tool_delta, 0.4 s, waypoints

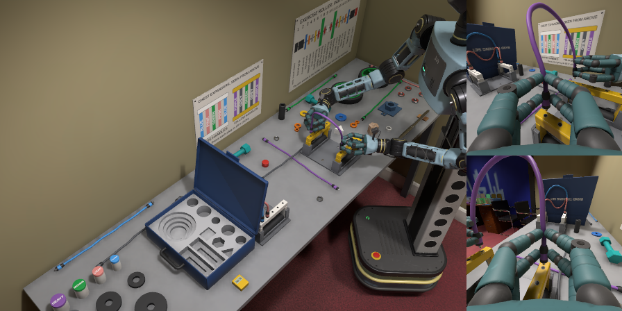R 339 1289 1568, -44 3 -90, -90 0 44, 1, tips 18 -9 132, 19 8 132, -19 11 130, -19 -13 130. L 457 1286 1450, -99 0 12, 12 3 99, 0, tips 19 8 131, 19 -8 132, -19 -9 130, -19 15 130. Base. Camera 1447, 0 68 73, 100 0 0

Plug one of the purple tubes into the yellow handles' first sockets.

R498499503500500500499t500529481i500461469m500464474r500537474 L497498499500500500499t500473483i500539470m500533476r500466478 B500500500
